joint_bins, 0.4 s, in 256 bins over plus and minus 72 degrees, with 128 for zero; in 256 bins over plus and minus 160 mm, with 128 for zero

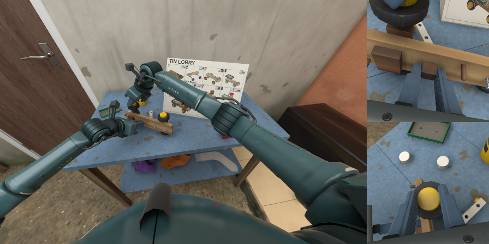R joints 73 -5 -57 55 -119 66 -9, 618 145 148, 34 56 -75, 86 -52 0, 29. L joints 39 43 -49 110 -143 50 24, 560 131 63, 70 -41 -58, -51 -86 0, 19. Torso joints 295. Base. Head -9 43. Camera 111 -13 467, 72 -11 -69, -16 -99 0

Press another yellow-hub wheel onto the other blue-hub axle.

126 128 127 128 128 127 128 42 128 128 128 128 128 128 128 0 128 128 128 128 128 128
